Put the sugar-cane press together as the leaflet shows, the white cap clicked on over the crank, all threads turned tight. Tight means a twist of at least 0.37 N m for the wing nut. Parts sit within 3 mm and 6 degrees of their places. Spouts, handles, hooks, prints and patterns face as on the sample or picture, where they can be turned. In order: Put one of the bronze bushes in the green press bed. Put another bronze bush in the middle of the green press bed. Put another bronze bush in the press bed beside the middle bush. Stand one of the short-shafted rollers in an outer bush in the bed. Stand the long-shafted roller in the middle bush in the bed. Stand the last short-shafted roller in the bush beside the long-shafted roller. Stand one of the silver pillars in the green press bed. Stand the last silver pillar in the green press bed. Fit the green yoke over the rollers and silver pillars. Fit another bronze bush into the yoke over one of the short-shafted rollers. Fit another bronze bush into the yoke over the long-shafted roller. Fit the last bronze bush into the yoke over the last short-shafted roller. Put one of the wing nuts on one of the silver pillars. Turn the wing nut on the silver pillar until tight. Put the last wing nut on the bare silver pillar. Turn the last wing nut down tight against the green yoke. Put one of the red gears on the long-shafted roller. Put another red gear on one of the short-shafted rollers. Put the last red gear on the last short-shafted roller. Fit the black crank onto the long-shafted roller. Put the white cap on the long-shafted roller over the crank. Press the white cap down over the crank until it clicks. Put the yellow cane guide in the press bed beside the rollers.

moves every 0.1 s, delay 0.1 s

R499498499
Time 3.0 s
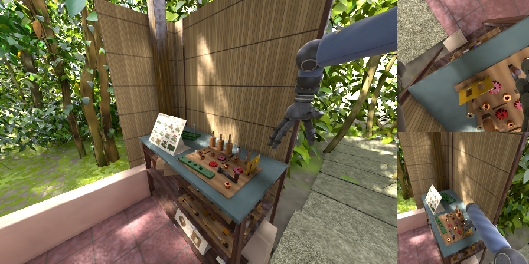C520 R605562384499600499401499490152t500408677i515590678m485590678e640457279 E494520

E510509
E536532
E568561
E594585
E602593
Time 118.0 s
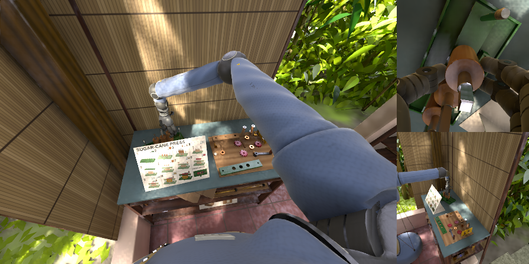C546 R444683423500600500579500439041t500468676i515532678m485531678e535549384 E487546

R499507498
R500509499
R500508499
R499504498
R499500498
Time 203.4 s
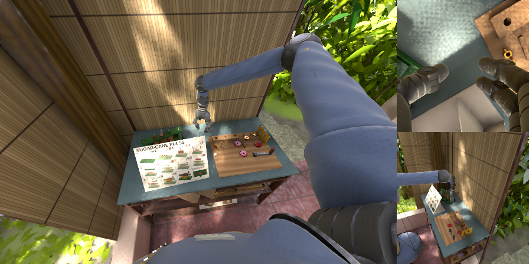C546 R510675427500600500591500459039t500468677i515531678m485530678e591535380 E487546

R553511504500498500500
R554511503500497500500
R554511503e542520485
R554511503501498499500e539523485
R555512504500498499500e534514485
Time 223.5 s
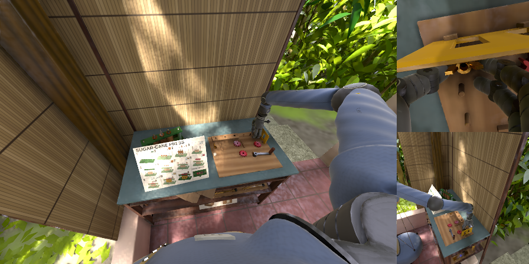C546 R619710446500600500494500400036t500470675i515531677m485526677e642566354 E487546

Rt500502500i500496500
Rt500500499i500499500m500501500
Rt500498500i500502500m500503500
Rt500497500i500503500m500505500
Rt500496500i500505500m500505500
Rt500494500i500506500m500508500
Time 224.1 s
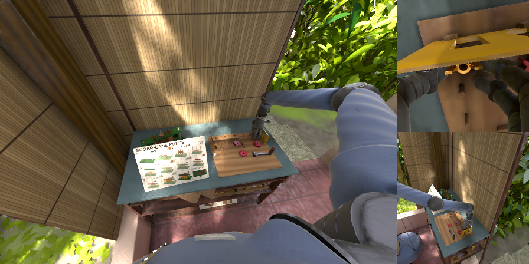C546 R619710446500600500494500400039t500468676i515532678m485528677e642566354 E487546

Ri500507500m500507500
Ri500506501m500506501
Rt500498501i500505501
hold
Ri500504500
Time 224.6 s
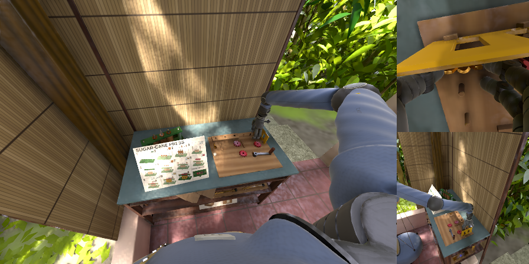C546 R619710446500600500494500400053t500462676i515538678m485536678e642566354 E487546

Ri500503500
hold
hold
R499496499i500499500m500501500
R499492499
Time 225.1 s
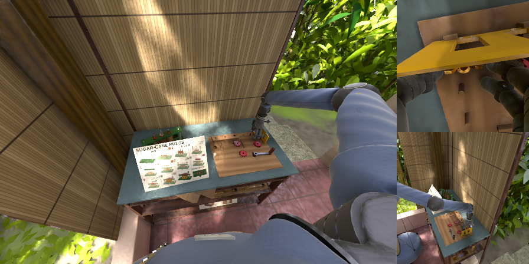C546 R619710446500600500494500400056t500461677i515541678m485537678e642566354 E487546

R499485499i500497500
R500479498i500497500
R500474498
R499474499
R498486499i500499500
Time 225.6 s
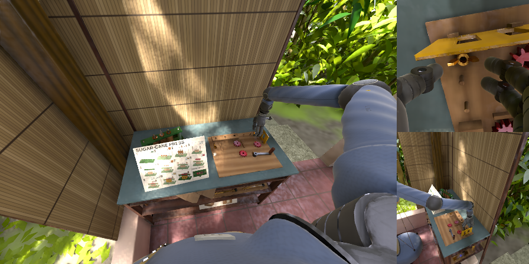C546 R619700446500600500494500400055t500461677i515538678m485538678e645562352 E487546

R499501499
R499506499
R499504499
R499501499
R499499498
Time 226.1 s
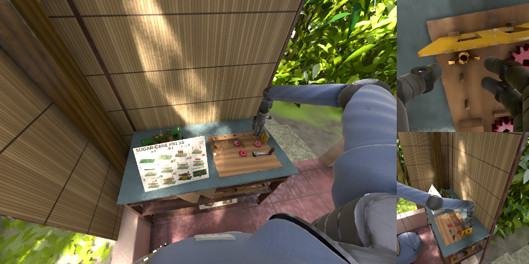C546 R619701446500600500494500400054t500461677i515538678m485538678e645562352 E487546

R499499498
hold
hold
hold
R500500499500501500500
R500504498
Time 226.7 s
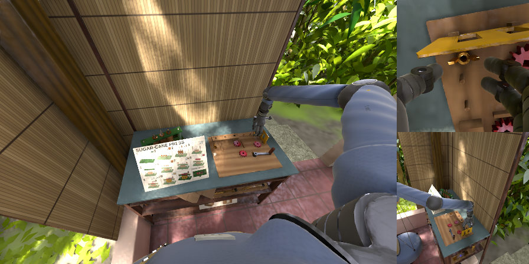C546 R619701446500600500494500400054t500461677i515538678m485538678e645562353 E487546

R500509498e492506506
R500512498
R499512499501501500500
R499510499
R500507498
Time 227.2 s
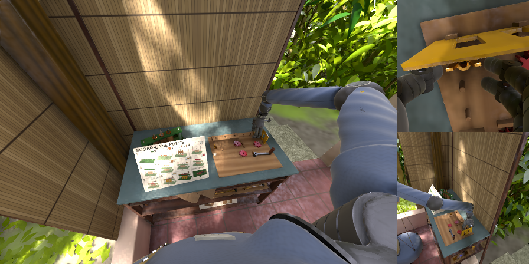C546 R619708446500600500492500400054t500461677i515538678m485538678e643565354 E487546

R499503498
R499500499
hold
Rt500509500i500491500m500492500
Rt500502500i500499500m500499500
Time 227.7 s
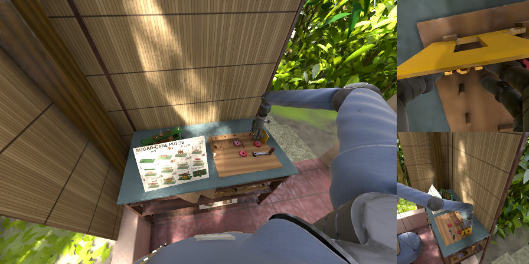C546 R619709446500600500492500400054t500461677i515538678m485538678e643566354 E487546

Rt500505499i500496500m500496500
Rt500508498i500494499m500494499
Rt500509498i500493499m500493499
Ri500494499m500494499
Rt500505499i500493499m500495499
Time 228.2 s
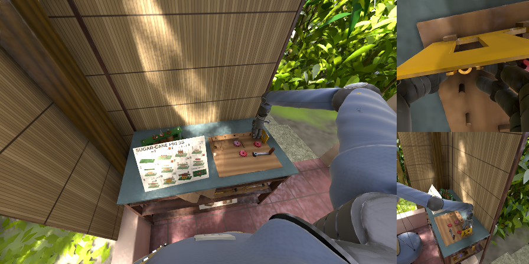C546 R619710446500600500492500400037t500471676i515532678m485529677e643566354 E487546

Rt500505499i500492499
hold
Rt500502499i500496499m500500501
Rt500499500i500500499m500502500
Rt500498500i500502500m500503500
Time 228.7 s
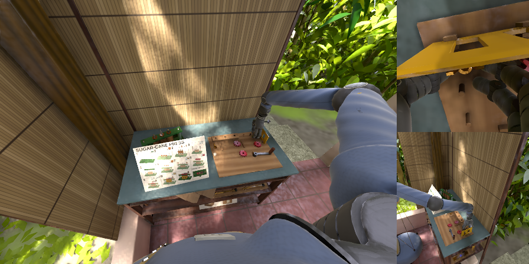C546 R619709446500600500492500400036t500471676i515532678m485526677e643566354 E487546

Rt500497500i500503500m500504500
R499498498t500496500i500504500m500505500
Rt500494500i500507500m500508500
Rt500495501i500507501m500507501
Rt500496501i500506501m500505501
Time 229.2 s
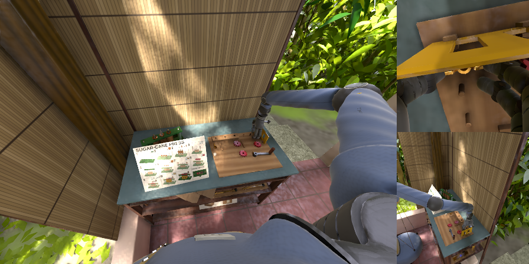C546 R619710446500600500492500400050t500464676i515538678m485534677e643566354 E487546

Ri500505501m500503501
hold
Rt500499500
Ri500503500
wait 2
Ri500501500m500501500
R499497499
R499494499
R499488499i500498500
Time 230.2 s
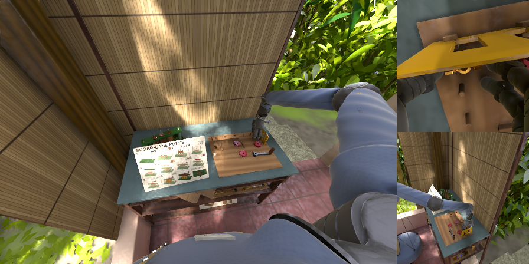C546 R619709446500600500492500400056t500461677i515542678m485537678e643566354 E487546

R499481498i500496500
R499476498
R499473498
R499480499
R500495499
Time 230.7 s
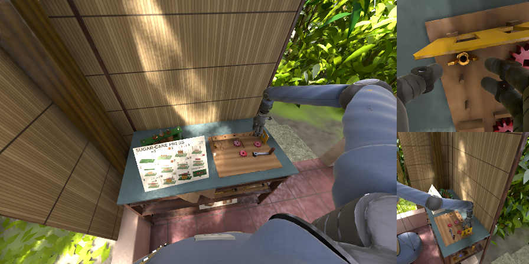C546 R619700446500600501492501400054t500461677i515538678m485537678e646561352 E487546

R499505500499499499500
R499505500
R499503499500500500500
hold
R499499497
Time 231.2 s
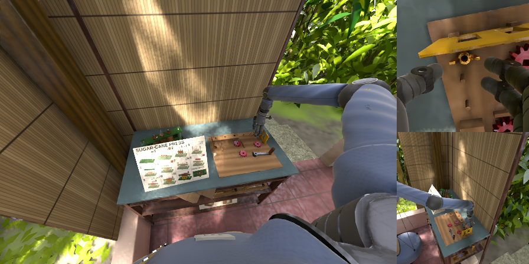C546 R619701446500600500493500400054t500461677i515538678m485537678e645562352 E487546

hold
R499499499
hold
hold
hold
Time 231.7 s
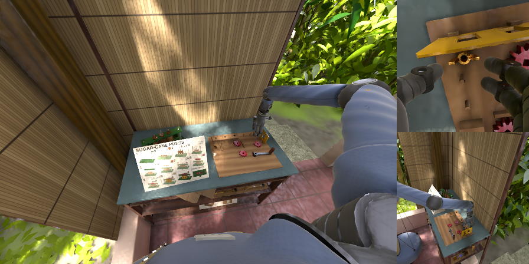C546 R619701446500600500493500400054t500461677i515538678m485537678e645562353 E487546

R499500498
R500504497
R500509497500499500500
R500512497
R499512498
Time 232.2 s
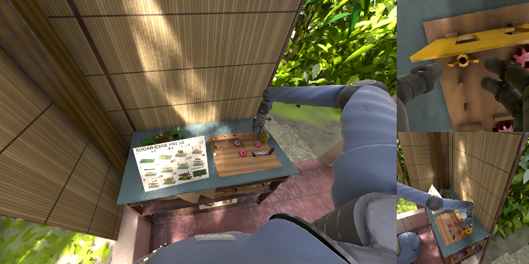C546 R619704446500600500494500400054t500461677i515538678m485537678e644563353 E487546

R499510499
R499506499
R500503499
R500501498
hold
